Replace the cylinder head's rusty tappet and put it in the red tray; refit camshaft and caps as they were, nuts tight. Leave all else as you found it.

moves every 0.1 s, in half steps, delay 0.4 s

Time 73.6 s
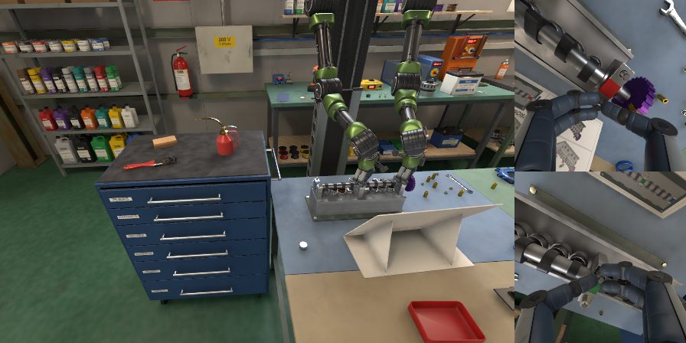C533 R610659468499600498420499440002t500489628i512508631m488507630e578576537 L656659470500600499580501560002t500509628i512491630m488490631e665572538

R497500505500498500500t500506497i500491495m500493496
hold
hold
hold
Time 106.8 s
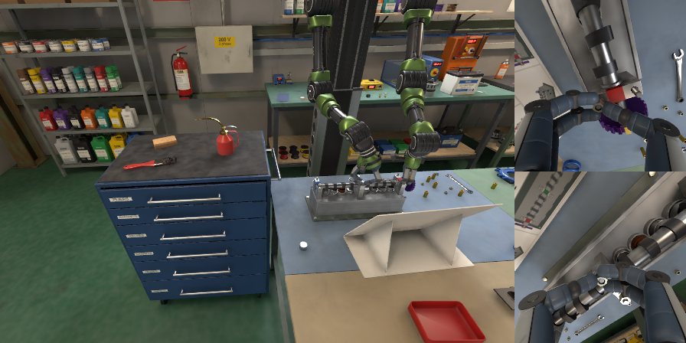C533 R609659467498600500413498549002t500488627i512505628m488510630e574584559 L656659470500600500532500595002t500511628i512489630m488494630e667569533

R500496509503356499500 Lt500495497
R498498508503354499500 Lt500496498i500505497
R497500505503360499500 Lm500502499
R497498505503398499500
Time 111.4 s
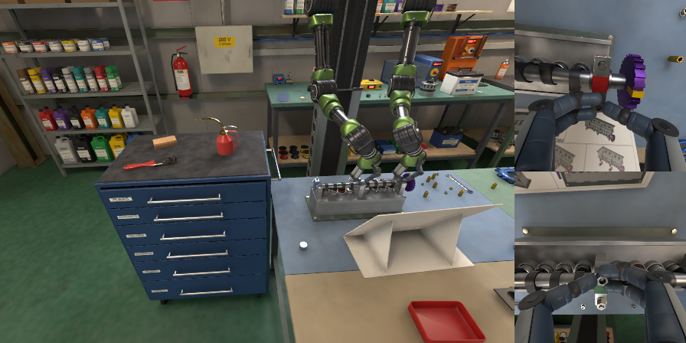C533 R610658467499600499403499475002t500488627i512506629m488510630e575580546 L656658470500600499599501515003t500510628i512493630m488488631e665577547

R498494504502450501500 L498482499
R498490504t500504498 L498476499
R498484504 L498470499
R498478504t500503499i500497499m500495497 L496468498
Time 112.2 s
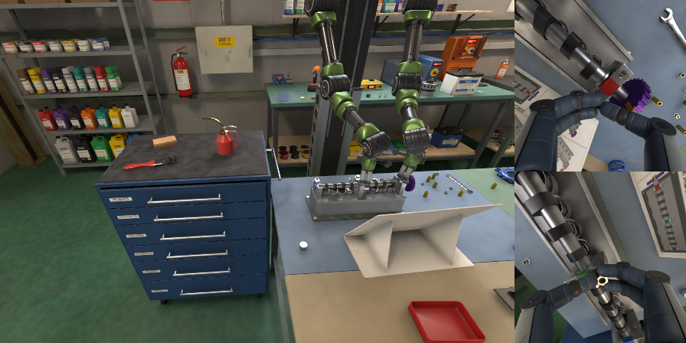C533 R610657468500600500468500405001t500489628i512506630m488509631e582571530 L657656470500600500575500566000t500507627i512494629m488493631e665573539

L500498500m500503499
Li500502499
hold
L500498504500512500500t500499500i500501500m500501499
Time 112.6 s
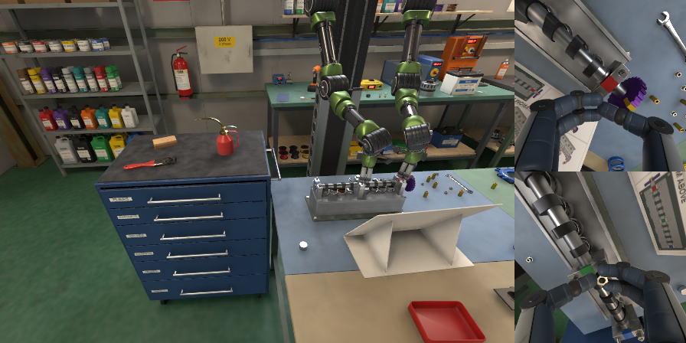C533 R609654468500600500468500405002t500488629i512506630m488509631e581572531 L656653471500600500575500566000t500505627i512494629m488496629e665573539

L501500503500528500500t500506501i500495501m500495500
L501502503500556500500t500511503i500490502m500489501
L500502500500582500500t500512503i500490502m500488501
L500502500500600500500t500508502
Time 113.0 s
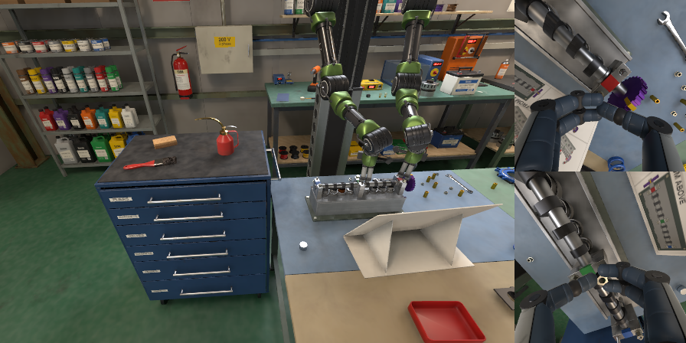C533 R609654468500600500468500405002t500488629i512506630m488509631e581572531 L656653470500600500575500566000t500504627i512495629m488497630e665573539

L500500500498606499500
L499500502498608499500i500498500
L499502502498610499500
L500502500498610499500
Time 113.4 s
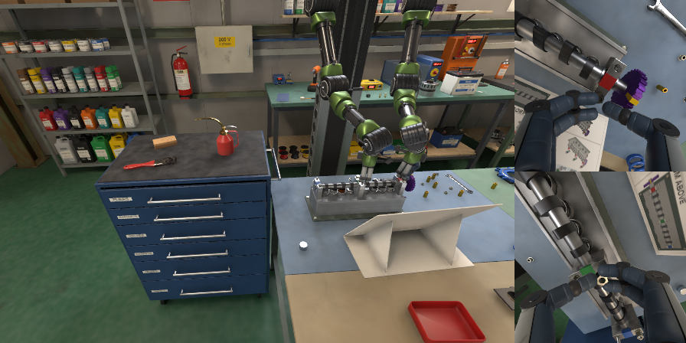C533 R609654468500600500468500405002t500488629i512506630m488509631e581572531 L656654470500600500590500543008t500513629i512488630m488488630e665575543

L500502500498608499500
L500502500498594499500
L500500500498574499500
L500500500498546499500
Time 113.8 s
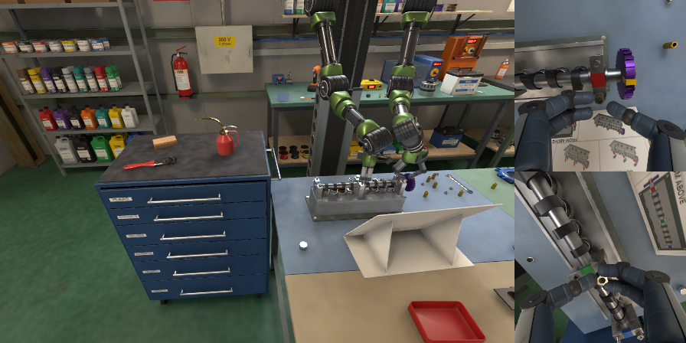C533 R609654468500600500468500405002t500488629i512506630m488509631e581572531 L656654470500600500599501488016t500517630i512484631m488484631e667580553

L501500503499524502500
L499500502499508502500
hold
L499498502
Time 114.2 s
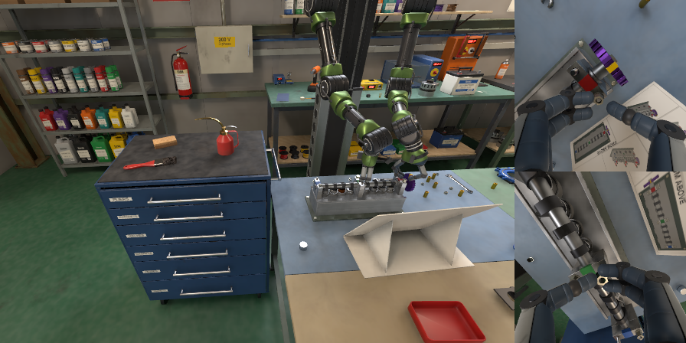C533 R609654468500600500468500405002t500488629i512506630m488509631e581572531 L656655469500600500571500429016t500517630i512484631m488484631e670583562

hold
hold
L501506503
L501514503
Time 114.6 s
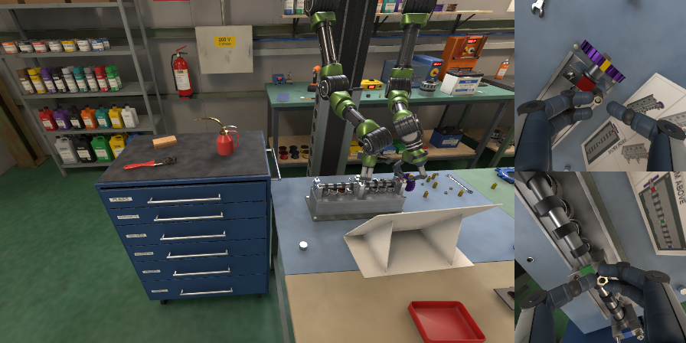C533 R609654468500600500468500405002t500488629i512506630m488509631e581572531 L656655469500600500563500422016t500517630i512484631m488484631e671584564

L499520502
L499520502t500495500i500505500m500504500
L499514502500498500500m500505500
Ri500498500m500495497 L499506502500496500500t500495500i500505500m500505500
L500500500500494500500t500495500i500506500m500505500
L502498501500494500500t500497500i500501500m500505500
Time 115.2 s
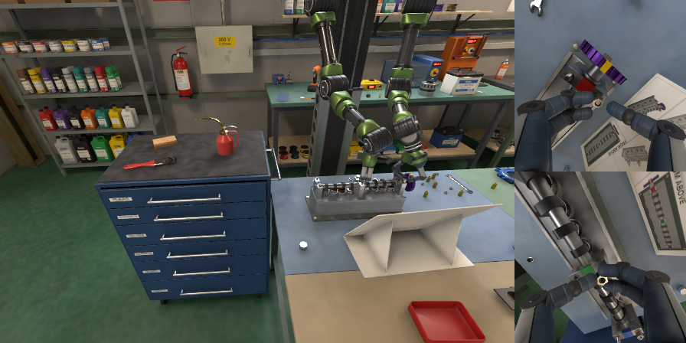C533 R609654468500600500468500405002t500488629i512506630m488509631e581572531 L656657469500600500563500423016t500517630i512484631m488484631e671584564

L502498501500494500500t500500499m500505500
L502498501500488500500i500500499m500505500
L504498502500456500500t500497498i500503498m500501499
L504496502500420500500t500494498i500505498m500502498
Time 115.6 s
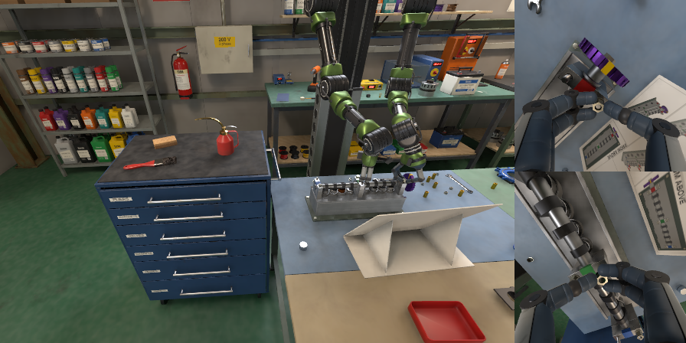C533 R609654468500600500468500405002t500488629i512506630m488509631e581572531 L656659469500600500565500424007t500512630i512488631m488489631e671583563

L504496505500392500500t500492496i500506497m500504497
L504496505500382500500m500506496
L502496505501378498500
L502496505501378498500m500506496
